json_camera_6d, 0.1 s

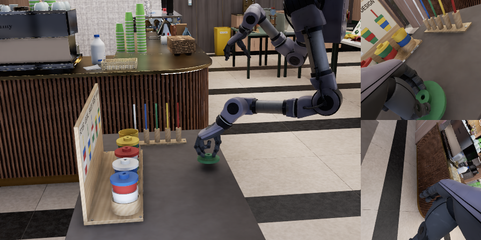R 287 -316 2102, 25 84 48, -86 -3 50, 96, tips 15 -12 123, 26 105 124, 5 106 125, -16 106 122, -40 102 103. L 111 130 1633, 3 95 30, 97 5 -25, 25, tips 15 -28 124, 22 -67 125, 5 -67 125, -11 -40 61, -27 -37 56. Base. Camera 670, -2 -95 -30
{"right": {"position": [0.287, -0.316, 2.102], "rotation": [-0.437, 0.544, -0.717, -0.863, -0.028, 0.505], "gripper": 0.096, "thumb": [0.015, -0.012, 0.123], "index": [0.026, 0.105, 0.124], "middle": [0.005, 0.106, 0.125], "ring": [-0.016, 0.106, 0.122], "little": [-0.040, 0.102, 0.103]}, "left": {"position": [0.111, 0.130, 1.633], "rotation": [0.255, -0.297, 0.920, 0.967, 0.054, -0.251], "gripper": 0.025, "thumb": [0.015, -0.028, 0.124], "index": [0.022, -0.067, 0.125], "middle": [0.005, -0.067, 0.125], "ring": [-0.011, -0.040, 0.061], "little": [-0.027, -0.037, 0.056]}, "base": [0.000, 0.000, 0.000]}

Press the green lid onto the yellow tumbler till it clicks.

{"right": {"position": [0.286, -0.316, 2.102], "rotation": [-0.437, 0.543, -0.717, -0.863, -0.028, 0.505], "gripper": 0.096, "thumb": [0.015, -0.012, 0.123], "index": [0.026, 0.105, 0.124], "middle": [0.005, 0.106, 0.125], "ring": [-0.016, 0.106, 0.122], "little": [-0.040, 0.102, 0.103]}, "left": {"position": [0.067, 0.100, 1.641], "rotation": [0.255, -0.298, 0.920, 0.967, 0.053, -0.251], "gripper": 0.010, "thumb": [0.016, -0.040, 0.120], "index": [0.021, -0.061, 0.124], "middle": [0.005, -0.062, 0.123], "ring": [-0.011, -0.040, 0.059], "little": [-0.027, -0.037, 0.055]}, "base": [0.000, 0.000, 0.000]}
